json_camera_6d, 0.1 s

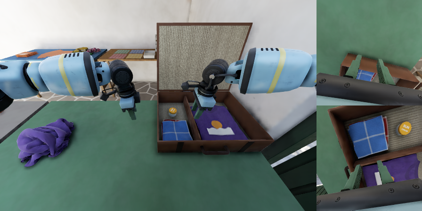R 177 34 502, -8 71 70, 0 -70 71, 40. L -116 38 502, 6 71 70, -10 -70 71, 40. Base. Head 0 41. Camera 1378, 0 -75 -66
{"right": {"position": [0.177, 0.034, 0.502], "rotation": [-0.997, -0.054, -0.056, -0.002, -0.705, 0.709], "gripper": 0.040}, "left": {"position": [-0.116, 0.038, 0.502], "rotation": [-0.994, 0.109, -0.031, -0.099, -0.698, 0.710], "gripper": 0.040}, "base": [0.000, 0.000, 0.000], "head": [0.000, 0.721]}

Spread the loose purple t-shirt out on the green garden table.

{"right": {"position": [0.177, 0.034, 0.502], "rotation": [-0.997, -0.054, -0.056, -0.002, -0.705, 0.709], "gripper": 0.040}, "left": {"position": [-0.116, 0.038, 0.501], "rotation": [-0.994, 0.109, -0.031, -0.099, -0.698, 0.710], "gripper": 0.040}, "base": [-0.009, 0.028, 0.000], "head": [-0.001, 0.721]}
